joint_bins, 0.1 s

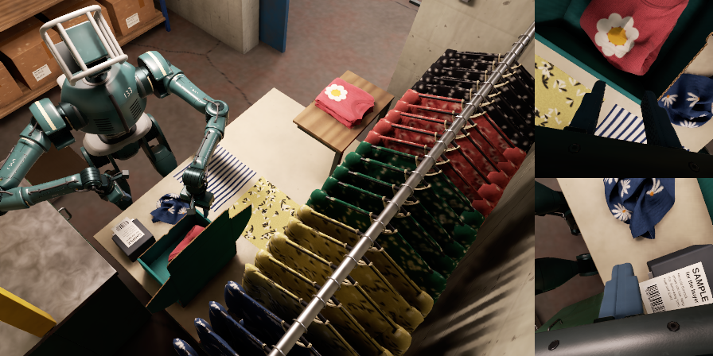R joints 84 59 -88 133 91 -70 -18, 333 -133 181, 1 34 -94, 100 0 1, 0. L joints 87 15 -84 68 85 -88 -5, 565 47 198, 7 -7 -100, -84 -54 -2, 40. Torso joints 424. Base. Camera 1229 -206 1501, -41 35 -84, 62 78 3

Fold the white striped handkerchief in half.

128 128 128 128 128 128 128 0 128 130 128 131 128 127 117 93 128 128 128 128
